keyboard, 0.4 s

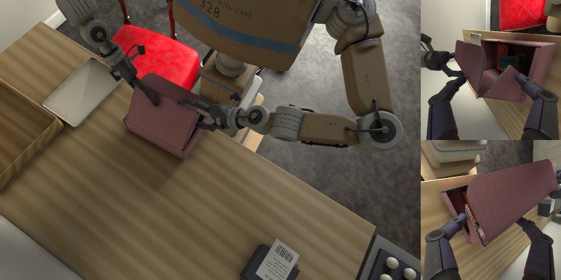R -147 805 478, 49 81 -32, 54 -57 -63, 89, tips 0 -52 146, 0 53 146. L -8 792 415, -77 55 33, 49 84 -23, 92, tips 0 55 146, 0 -54 146. Base. Camera 945, 6 92 39, 100 -6 0

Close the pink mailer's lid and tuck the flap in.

R> a5 s1 k1 q4 j2 x2 L> d9 f4 w12 k12 e8 j2 x1
